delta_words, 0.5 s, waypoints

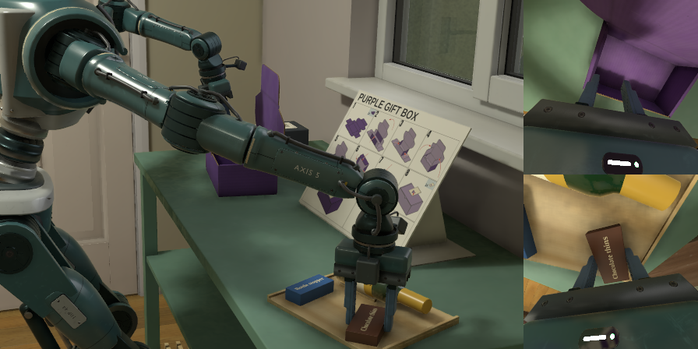R 178 556 1088, 0 100 -1, 93 0 -36, 50. L -89 442 1969, 23 97 9, 33 0 -94, 40. Base. Camera 581, 0 28 96, 100 -2 0

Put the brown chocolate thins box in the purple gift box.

R left 15 up 54 away 34 ccw 2 close 3 B500500500
